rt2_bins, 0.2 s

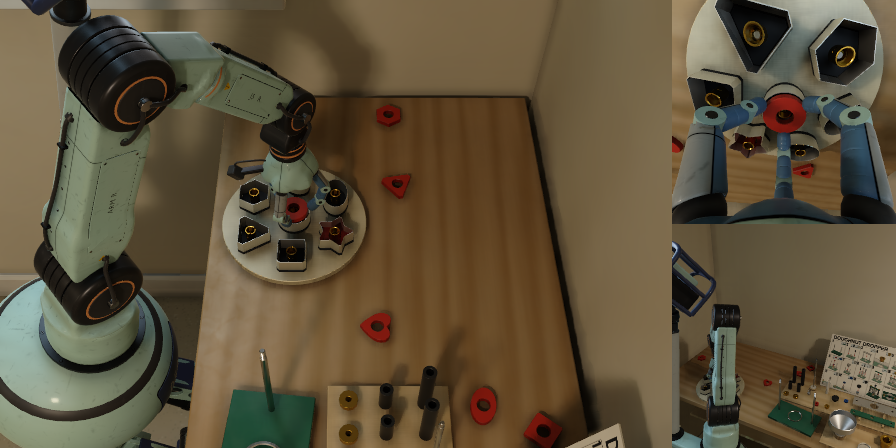R 249 225 856, 1 0 -100, 32 95 0, 48, tips 0 -31 146, 28 16 146, -28 16 146. Base. Camera 333 -651 1987, -1 60 -80, 100 1 0

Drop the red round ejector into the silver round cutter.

0 128 128 126 128 128 128 196 128 128 128 128 128 128 128 128 128 128 128 128
